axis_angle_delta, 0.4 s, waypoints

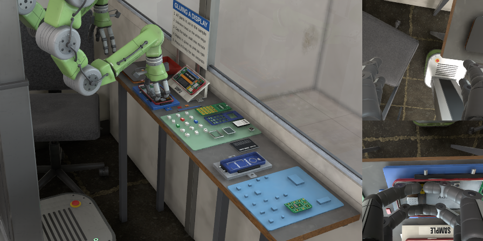R 413 -109 16, 12 -1 -99, 0 100 -1, 1, tips 18 -8 131, 18 9 131, -18 5 129, -18 -5 128. L 352 314 78, 0 0 -100, 12 -99 0, 126, tips 18 74 147, 18 -74 147, -18 -74 147, -18 74 147. Base. Camera -406 -1742 961, 43 76 -49, 88 -47 5

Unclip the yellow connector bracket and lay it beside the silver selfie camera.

right position: 0.0 0.0 0.2; rotation: 0.14 -0.87 -0.46 0.1; gripper: 0.0; thumb: 0.0 1.2 -0.8; index: 0.0 -1.8 -1.3; middle: 0.0 -1.3 -0.9; ring: 0.0 1.4 -0.8
left position: 0.0 0.0 0.0
base: 0.0 0.0 0.0
